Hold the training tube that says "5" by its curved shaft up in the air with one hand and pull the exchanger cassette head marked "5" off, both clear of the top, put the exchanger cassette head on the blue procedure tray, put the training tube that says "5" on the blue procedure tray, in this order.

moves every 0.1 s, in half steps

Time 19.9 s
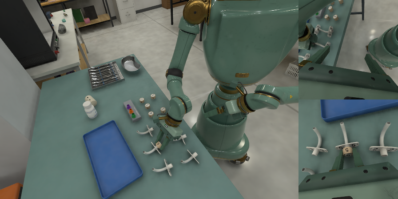C544 R491664344454583468443500582027e515631432 L554644368444575535581540543110e652615372

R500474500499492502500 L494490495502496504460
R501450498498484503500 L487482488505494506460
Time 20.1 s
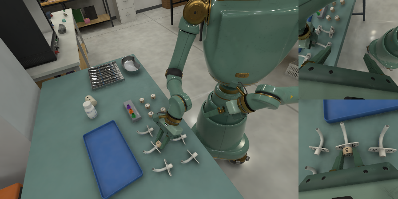C544 R491660343455582465439501579027e514631433 L553643368442574535579541545086e652615372

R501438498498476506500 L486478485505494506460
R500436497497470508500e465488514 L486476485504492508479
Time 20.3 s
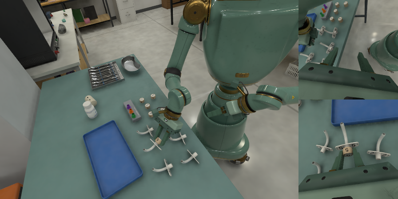C544 R491653343457581460432500573028e512630434 L551641366440571535577542547051e651614372

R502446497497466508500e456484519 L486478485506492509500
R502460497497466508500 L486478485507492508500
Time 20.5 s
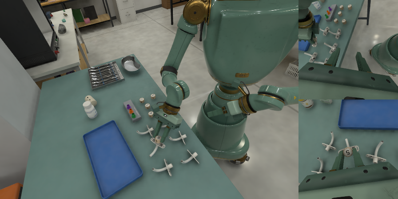C544 R491648343460579454423498563027e508629436 L550638364436569535574543551050e651614372

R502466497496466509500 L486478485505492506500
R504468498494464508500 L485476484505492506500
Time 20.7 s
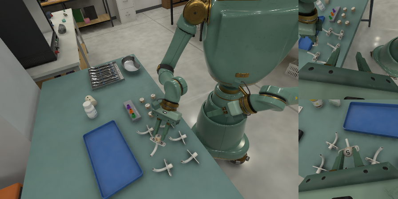C544 R492645342464577447415496553027e503627438 L548636362434566534572544554050e650614372

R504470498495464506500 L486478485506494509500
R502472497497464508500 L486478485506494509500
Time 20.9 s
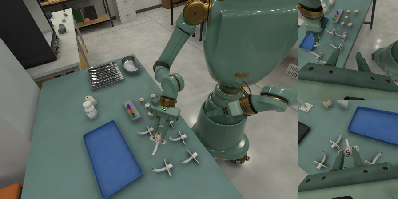C544 R492641342469575441409495541027e498624441 L547634361431563534569545556050e649613371

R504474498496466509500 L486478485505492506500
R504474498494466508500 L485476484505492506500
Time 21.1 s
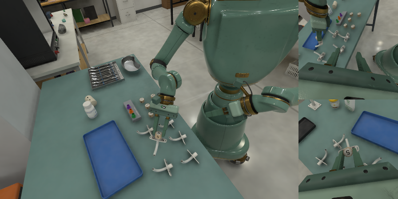C544 R493639342475573436405492529027e494621443 L545631359428561533566545559050e648613371

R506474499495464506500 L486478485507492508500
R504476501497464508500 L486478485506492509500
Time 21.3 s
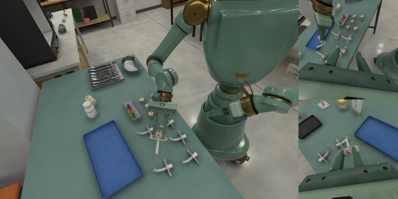C544 R493636342482571432402490516027e489618446 L543629357426558533563546563050e647612371

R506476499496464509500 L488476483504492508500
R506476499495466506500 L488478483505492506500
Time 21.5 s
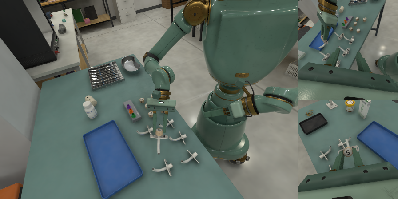C544 R494633342489570429401486502027e485614448 L542626355423556532560546565050e646612371

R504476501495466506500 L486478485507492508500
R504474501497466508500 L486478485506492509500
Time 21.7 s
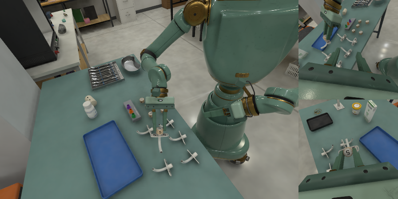C544 R494632342494569428401485493027e481610450 L541625354421553531558546567050e645612371

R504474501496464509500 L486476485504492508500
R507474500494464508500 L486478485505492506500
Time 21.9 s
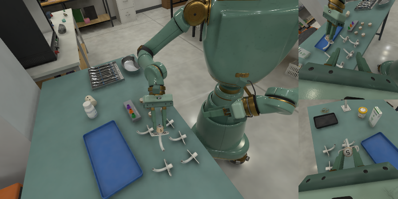C544 R495628342504567426405480477027e478605451 L539622351418550529554547570050e645611371

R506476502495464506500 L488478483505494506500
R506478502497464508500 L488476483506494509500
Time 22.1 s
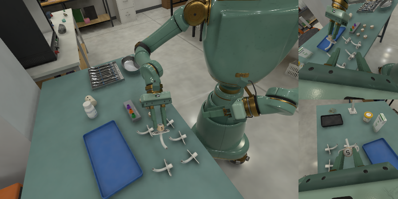C544 R495626342512566426409477465027e475600452 L537619349416547529551546572050e643611370

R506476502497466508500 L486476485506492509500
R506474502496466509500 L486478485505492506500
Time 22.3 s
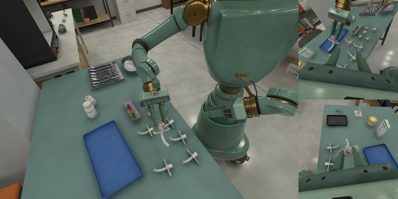C544 R496623342519566427415474454027e472596453 L536617348414544527547546575050e642610370

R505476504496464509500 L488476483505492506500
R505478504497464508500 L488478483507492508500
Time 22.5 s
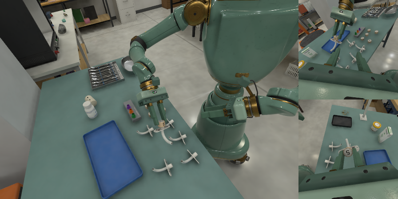C544 R497621342527565429423470443027e470592452 L534615346413541525544546577050e641609370

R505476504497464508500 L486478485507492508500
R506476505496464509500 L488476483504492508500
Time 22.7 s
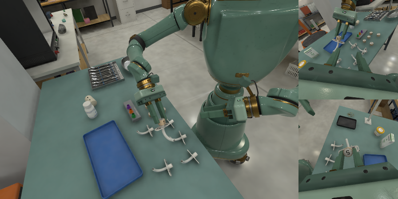C544 R497618343534565432432467434027e469590451 L533612344411538524540545580050e640609370

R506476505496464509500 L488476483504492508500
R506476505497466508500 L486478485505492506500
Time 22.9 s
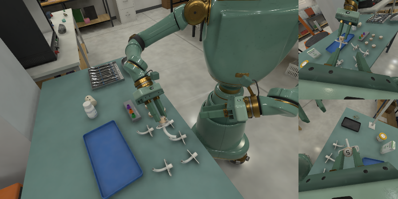C544 R498616343541566436443464426027e469589450 L531610342409535522537545582050e639608370

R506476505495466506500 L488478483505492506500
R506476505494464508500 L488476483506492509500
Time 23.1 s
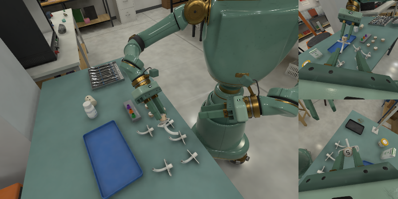C544 R498613344547565441454461420027e469589448 L530607340408532520533544584050e638608370

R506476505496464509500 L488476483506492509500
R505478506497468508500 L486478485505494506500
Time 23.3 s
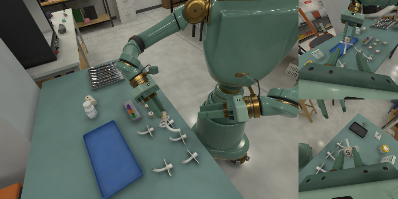C544 R499611344552566446466458416027e469589445 L528605338406529518530543585050e636607370

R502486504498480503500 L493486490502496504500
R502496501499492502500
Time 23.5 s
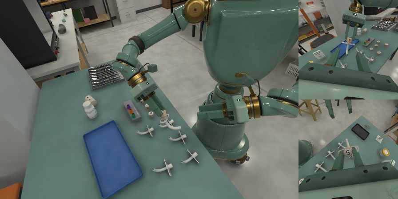C544 R499610344555566449472457414027e469588443 L528604337406528517528543586050e635606370

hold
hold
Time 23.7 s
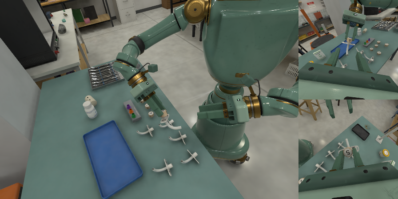C544 R499610344555566449472457414027e469589443 L528604337405528517528543586050e635607370

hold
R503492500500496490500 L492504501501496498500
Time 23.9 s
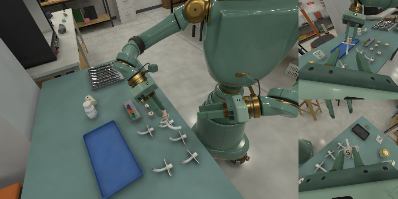C544 R499610344555566449472457414027e469589443 L528604337405528517528543586050e635607370

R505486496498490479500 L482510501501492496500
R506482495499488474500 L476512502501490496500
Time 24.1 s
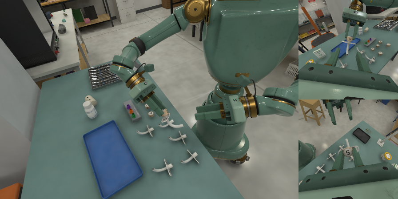C544 R500608344564560452472460413027e470590441 L525605337405530514526542587050e634607370

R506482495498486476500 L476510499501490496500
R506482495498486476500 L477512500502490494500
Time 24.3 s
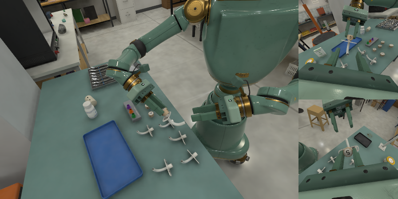C544 R500606343571554455473461412027e471591439 L522607337406531510523541588050e633606371

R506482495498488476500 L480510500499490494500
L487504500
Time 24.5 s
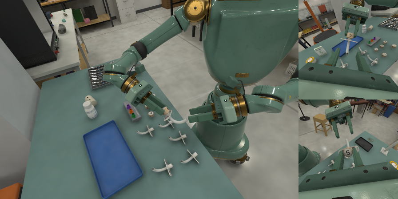C544 R501604342577547458474463411027e472592436 L520608337406533507521541589050e631606371

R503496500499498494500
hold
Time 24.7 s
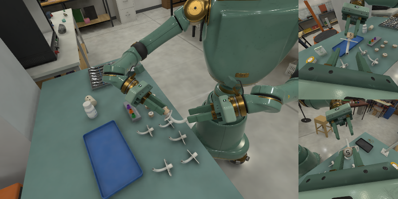C544 R501604342578546458474463411027e472593435 L520608337406533507521541589050e631606372

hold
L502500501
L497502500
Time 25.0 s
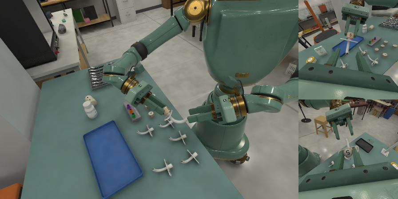C544 R501604342578546458474463411027e472593435 L520608337406533507521541589050e631606372

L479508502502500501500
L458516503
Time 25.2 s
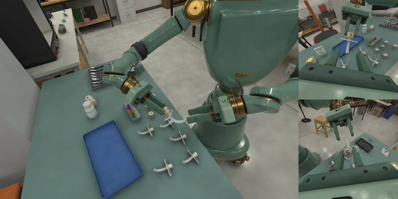C544 R501604342578546458474463411027e472593435 L518609337406533507521541589050e629605372

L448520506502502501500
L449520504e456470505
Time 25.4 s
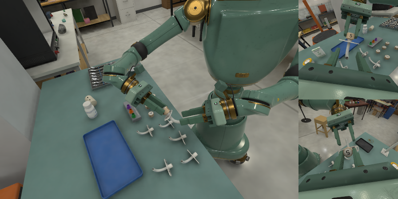C544 R501604342578546458474463411027e472593435 L512611338406532508521540589050e624603373

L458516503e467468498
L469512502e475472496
